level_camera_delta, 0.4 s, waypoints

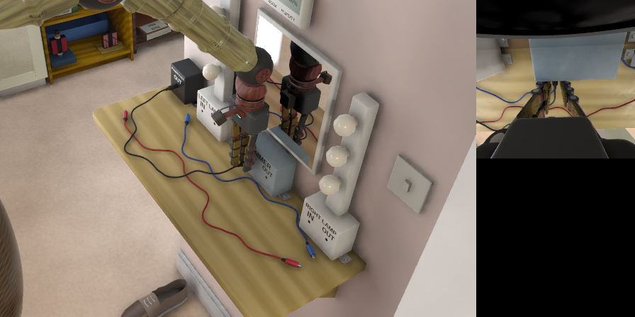R 91 1012 1075, 0 100 0, 57 0 -82, 21. Base. Camera 1990, 5 68 73, 100 -8 0

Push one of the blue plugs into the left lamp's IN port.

R475477496499492499508 B500500500
